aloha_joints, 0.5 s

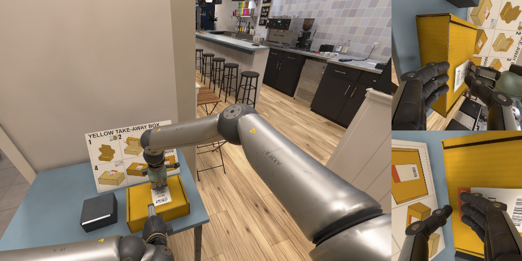R joints 95 7 -121 69 -55 0 -24, 678 -54 107, 30 0 -95, -95 1 -30, 13, tips 0 -16 145, 23 14 147, 0 14 147, -23 14 147. L joints 65 20 -107 114 -24 -93 -50, 517 -6 118, 87 -1 -50, 50 -1 87, 26, tips 0 22 145, 23 -21 146, 0 -21 147, -23 -20 147. Torso joints 786. Base. Camera 133 -31 733, 78 -29 -56, -35 -94 0
[1.135, 0.347, -1.874, 1.988, -0.423, -1.628, -0.878, 0.21, 0.000, 0.022, 0.145, 0.023, -0.021, 0.146, 0.000, -0.021, 0.147, -0.023, -0.020, 0.147, 1.665, 0.118, -2.120, 1.198, -0.964, 0.003, -0.419, 0.10, 0.000, -0.016, 0.145, 0.023, 0.014, 0.147, 0.000, 0.014, 0.147, -0.023, 0.014, 0.147, 0.786, 0.000, 0.000, 0.000]

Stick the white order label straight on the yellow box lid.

[1.234, 0.343, -2.048, 1.949, -0.415, -1.553, -0.722, 0.21, 0.000, 0.022, 0.145, 0.023, -0.021, 0.146, 0.000, -0.021, 0.146, -0.023, -0.020, 0.146, 1.653, 0.117, -2.126, 1.188, -0.951, -0.002, -0.425, 0.12, 0.000, -0.016, 0.145, 0.023, 0.018, 0.148, 0.000, 0.017, 0.148, -0.023, 0.015, 0.148, 0.786, 0.000, 0.000, 0.000]
